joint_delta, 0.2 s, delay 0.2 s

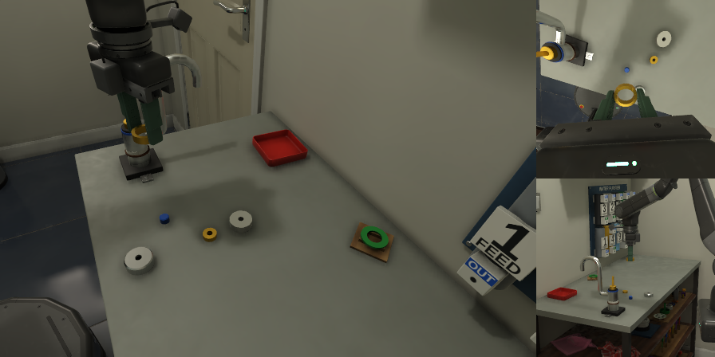R joints 25 33 84 0 63 -33, 482 -265 207, 0 0 -100, 14 -99 0, 37. Torso joints 452. Base. Camera 300 -671 481, 58 48 -66, 68 -73 7

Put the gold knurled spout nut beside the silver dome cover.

R575573492497435553496 B500500500
